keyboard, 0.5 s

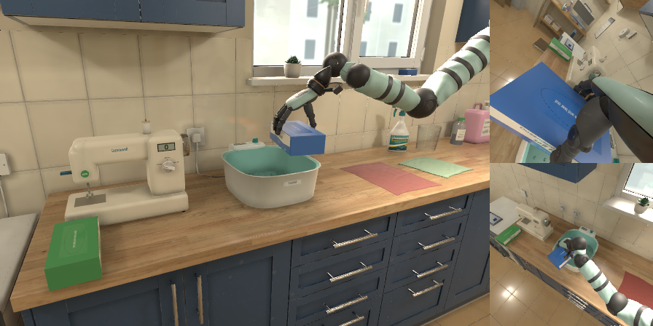R 168 220 998, -2 99 12, -98 0 -20, 96, tips 15 -14 121, 26 110 121, 5 107 125, -16 107 121, -39 100 104. Base. Camera 500, 0 32 95, 100 0 0

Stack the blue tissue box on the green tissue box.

> d6 f4 s68 q9 x4
